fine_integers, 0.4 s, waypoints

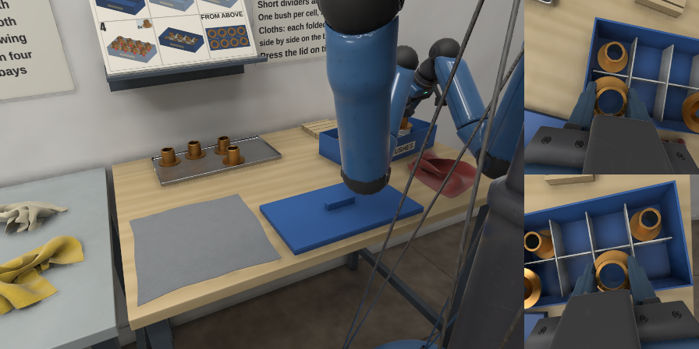R 483 -230 134, 49 10 -87, 19 -98 0, 44. L 450 -65 135, 49 10 -87, 19 -98 0, 42. Base. Camera -380 523 500, 84 -28 -47, -34 -94 -5
48284,-23006,13383,-29734,-2868,-7923,4370,44970,-6515,13488,-29729,-2871,-7977,4236,0,0,0

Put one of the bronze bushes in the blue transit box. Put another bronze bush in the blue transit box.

48231,-22883,10013,-29731,-2870,-7946,3371,44988,-6382,10042,-29727,-2874,-7999,3235,-4,-13,3
